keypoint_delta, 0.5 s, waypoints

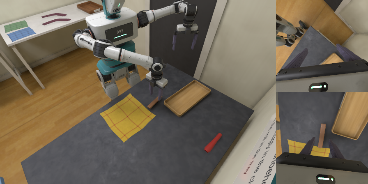R 83 751 644, 0 100 0, 72 0 -69, 60. L 308 607 981, 0 100 0, 100 0 1, 128. Base. Camera 836, -3 74 67, 100 5 0

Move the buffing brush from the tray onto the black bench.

R499567501 L500500500
